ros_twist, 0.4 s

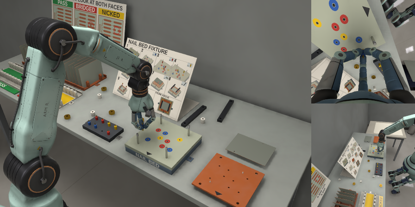R 384 -152 110, 0 0 -100, -20 98 0, 6, tips 0 -11 146, 9 5 146, -11 6 146. Base. Camera -463 -574 853, 76 32 -56, 37 -93 -4

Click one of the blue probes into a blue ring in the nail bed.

twist: {linear: {x: -0.003, y: -0.032, z: -0.075}, angular: {x: 0.02, y: 0.00, z: 0.06}}
gripper: {position: 0.000}
thumb: {thumb_x: 0.000, thumb_y: 0.000, thumb_z: 0.000}
index: {index_x: 0.000, index_y: 0.000, index_z: 0.000}
middle: {middle_x: 0.000, middle_y: 0.000, middle_z: 0.000}
cmd_vel: {linear: {x: 0.000, y: 0.000}, angular: {z: 0.000}}
